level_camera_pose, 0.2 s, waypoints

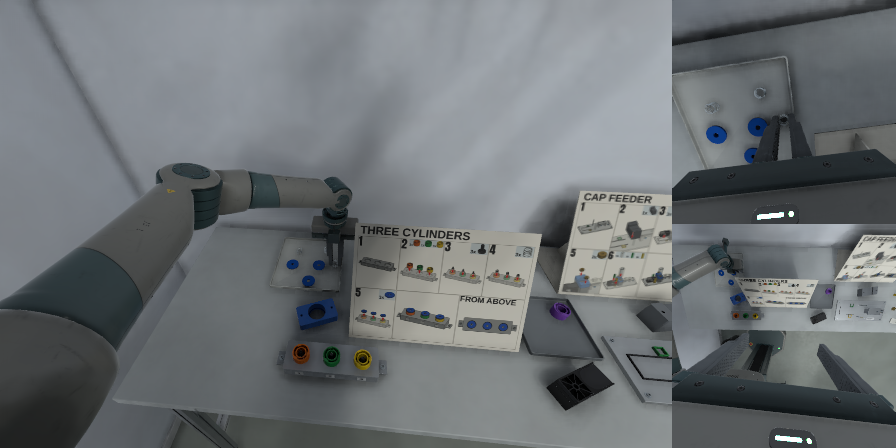R 278 -1 296, 0 100 0, 98 0 -22, 128. L -3 677 590, 0 100 0, 100 0 -9, 17. Base. Camera 703, 0 66 75, 100 0 0
R570500324500600500598500478128 L499669397500600500600500491017 B500500500

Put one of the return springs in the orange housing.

L499665397500600500600500491011
